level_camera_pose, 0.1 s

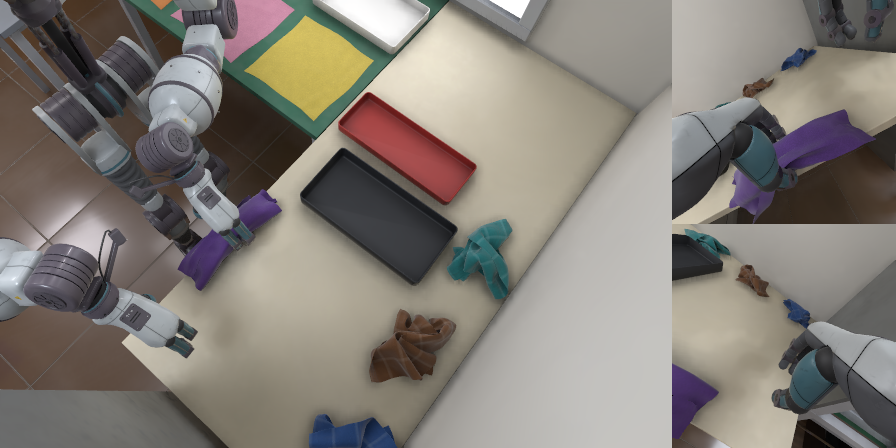R -320 935 123, -1 100 0, 83 1 -56, 39, tips 21 28 153, 30 88 155, 6 88 155. L -243 1017 346, 9 99 -9, -76 13 63, 46, tips 21 -21 154, 30 -87 155, 6 -88 155. Base. Camera 1047, 0 94 34, 100 0 0
R420734281499600500583501444039t500500500i500500500m500500500 L439754337509599491424513563046t500500500i500500500m500500500 B500500500

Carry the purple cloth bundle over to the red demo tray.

L440753336509599491424513563031t501480497i500512498m500506498
